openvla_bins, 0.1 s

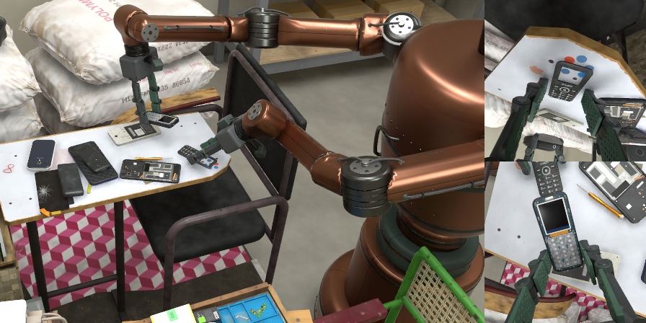R -259 -138 1723, 9 83 56, -50 52 -69, 46. L -114 -26 1703, -65 30 70, -50 52 -69, 56. Camera 1116, 11 -76 -65

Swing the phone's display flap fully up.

128 128 128 128 128 128 68 129 123 123 129 126 130 113
